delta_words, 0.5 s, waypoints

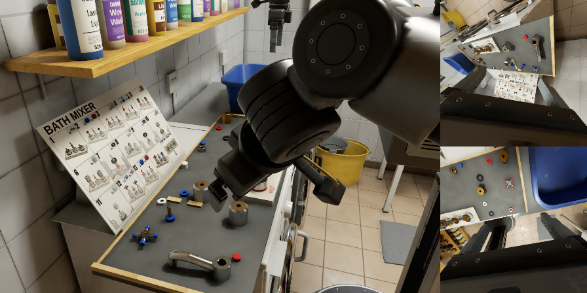R 194 228 1186, 0 100 0, 31 0 95, 110. L 39 276 414, -11 78 62, -78 32 -54, 110. Base. Camera 1407, 0 47 88, 100 1 0

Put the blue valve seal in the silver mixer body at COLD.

R right 0 L left 6 up 13 away 84 tipaway 4 cw 17 tipleft 9 B500500500
